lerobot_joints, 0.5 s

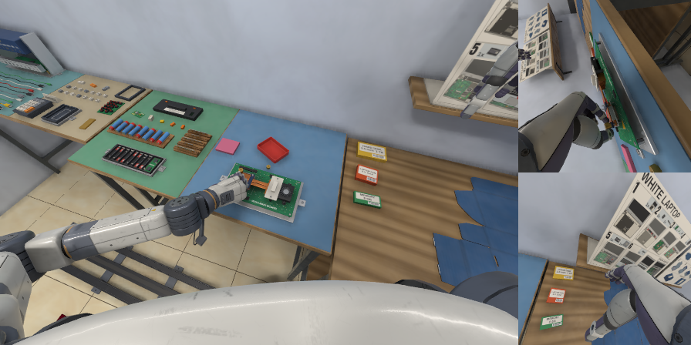R joints 133 83 -98 121 -107 114 -102, 410 -450 366, 0 0 -100, 62 -79 0, 96, tips 15 -12 123, 21 106 124, 4 106 125, -13 107 122, -28 104 102. L joints 41 47 -80 128 -6 -40 -8, 470 40 56, 86 -3 -50, 4 100 0, 3, tips 15 -34 125, 16 -59 126, 7 -43 74, -10 -40 66, -22 -39 59. Torso joints 693. Base. Head -5 54. Camera 123 -6 575, 59 -5 -81, -9 -100 0
{"right_j1.pos": 133.3, "right_j2.pos": 83.0, "right_j3.pos": -98.4, "right_j4.pos": 121.5, "right_j5.pos": -106.7, "right_j6.pos": 113.8, "right_j7.pos": -102.3, "right_grip.pos": 100, "right_thumb_x.pos": 15.0, "right_thumb_y.pos": -12.0, "right_thumb_z.pos": 123.1, "right_index_x.pos": 21.1, "right_index_y.pos": 105.6, "right_index_z.pos": 124.2, "right_middle_x.pos": 4.0, "right_middle_y.pos": 106.3, "right_middle_z.pos": 125.3, "right_ring_x.pos": -12.5, "right_ring_y.pos": 106.7, "right_ring_z.pos": 121.6, "right_little_x.pos": -28.1, "right_little_y.pos": 104.4, "right_little_z.pos": 102.2, "left_j1.pos": 40.9, "left_j2.pos": 47.0, "left_j3.pos": -80.1, "left_j4.pos": 127.6, "left_j5.pos": -6.3, "left_j6.pos": -40.4, "left_j7.pos": -8.5, "left_grip.pos": 3, "left_thumb_x.pos": 15.2, "left_thumb_y.pos": -33.6, "left_thumb_z.pos": 124.8, "left_index_x.pos": 15.7, "left_index_y.pos": -59.4, "left_index_z.pos": 125.9, "left_middle_x.pos": 6.6, "left_middle_y.pos": -43.4, "left_middle_z.pos": 74.1, "left_ring_x.pos": -10.0, "left_ring_y.pos": -40.4, "left_ring_z.pos": 65.9, "left_little_x.pos": -21.6, "left_little_y.pos": -38.9, "left_little_z.pos": 59.3, "t1.pos": 692.9, "forward.pos": 0.0, "left.pos": 0.0, "turn_left.pos": 0.0, "pan.pos": -5.1, "tilt.pos": 53.9}

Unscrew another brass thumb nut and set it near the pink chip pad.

{"right_j1.pos": 133.3, "right_j2.pos": 83.2, "right_j3.pos": -98.4, "right_j4.pos": 121.4, "right_j5.pos": -106.8, "right_j6.pos": 113.7, "right_j7.pos": -102.5, "right_grip.pos": 100, "right_thumb_x.pos": 14.9, "right_thumb_y.pos": -12.0, "right_thumb_z.pos": 123.1, "right_index_x.pos": 21.1, "right_index_y.pos": 105.6, "right_index_z.pos": 124.3, "right_middle_x.pos": 3.9, "right_middle_y.pos": 106.3, "right_middle_z.pos": 125.3, "right_ring_x.pos": -12.6, "right_ring_y.pos": 106.7, "right_ring_z.pos": 121.6, "right_little_x.pos": -28.1, "right_little_y.pos": 104.3, "right_little_z.pos": 102.2, "left_j1.pos": 40.9, "left_j2.pos": 46.9, "left_j3.pos": -80.2, "left_j4.pos": 127.6, "left_j5.pos": -6.3, "left_j6.pos": -40.6, "left_j7.pos": -8.6, "left_grip.pos": 0, "left_thumb_x.pos": 23.4, "left_thumb_y.pos": -84.2, "left_thumb_z.pos": 89.7, "left_index_x.pos": 27.0, "left_index_y.pos": -11.5, "left_index_z.pos": 89.2, "left_middle_x.pos": 6.6, "left_middle_y.pos": -43.6, "left_middle_z.pos": 68.8, "left_ring_x.pos": -9.9, "left_ring_y.pos": -40.4, "left_ring_z.pos": 61.2, "left_little_x.pos": -20.4, "left_little_y.pos": -39.1, "left_little_z.pos": 55.8, "t1.pos": 692.9, "forward.pos": 0.1, "left.pos": 0.1, "turn_left.pos": 0.0, "pan.pos": -5.1, "tilt.pos": 53.9}
